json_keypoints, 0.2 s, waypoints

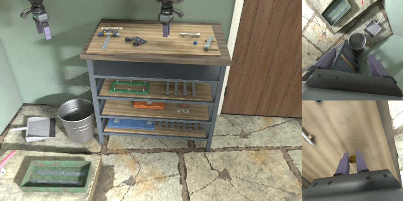R 289 -320 916, 0 0 -100, -99 10 0, 23. L 54 328 938, 0 0 -100, 57 82 0, 94. Base. Camera -1191 -626 1590, 76 20 -61, 26 -97 0
{"right": {"points": [288.5, -320.0, 1035.7, 310.1, -322.6, 915.7, 267.3, -318.1, 915.6]}, "left": {"points": [53.6, 328.2, 1057.7, 85.9, 375.3, 937.7, 21.4, 281.3, 937.7]}, "base": [0.0, 0.0, 0.000]}

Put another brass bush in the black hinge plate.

{"right": {"points": [275.0, -259.4, 1034.6, 284.5, -261.5, 914.6, 265.1, -256.8, 914.6]}, "left": {"points": [53.6, 328.1, 1057.8, 85.9, 375.3, 937.9, 21.4, 281.3, 937.7]}}
